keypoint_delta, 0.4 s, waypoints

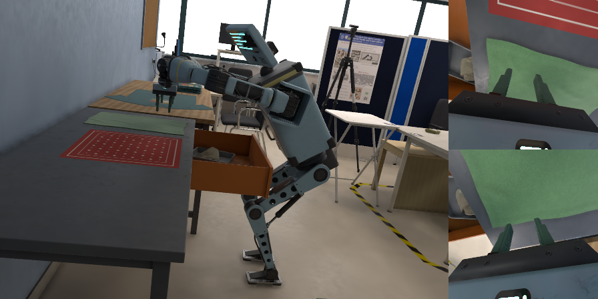R -269 333 1981, 0 100 -2, -100 0 -4, 46. L -254 339 1764, 1 100 0, -100 1 -4, 46. Base. Camera 618, 4 27 96, 99 -13 0

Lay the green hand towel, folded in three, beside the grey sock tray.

R459573500498500501498499503 L455571503498499500499500499
